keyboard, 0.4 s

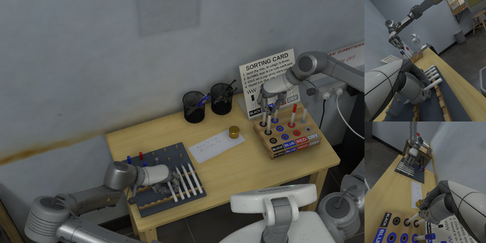R 264 1424 1213, -1 100 0, -100 -1 -1, 1, tips 17 41 134, 25 57 135, 6 60 135, -11 47 60. L -91 1575 987, 29 95 11, -89 31 -34, 8, tips 17 -40 134, 26 -64 136, 7 -64 136, -10 -43 72. Base. Camera 1602, -3 77 63, 100 3 0

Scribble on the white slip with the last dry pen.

R> d3 f10 w2 k1 j1 x1 L> x8 thumb 2 -23 -11 index -3 11 -5 middle -1 10 -7 ring 0 0 -3
